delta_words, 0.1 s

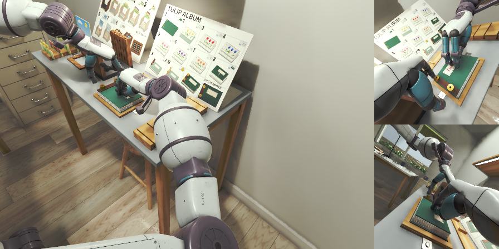R -207 533 713, -42 81 40, -59 -58 56, 0, tips 23 62 150, 35 69 156, 9 67 156. L -291 522 793, 0 100 0, -96 0 -29, 49, tips 22 -11 153, 20 -107 155, 9 -54 93. Base. Camera 578, 4 69 72, 100 -6 0

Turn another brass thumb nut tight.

R left 1 down 8 away 1 tipaway 0t499495502i498493497m499494498 L right 3 down 1 near 15 tipaway 0 close 1t500500501i502502500m500500500 B500500500
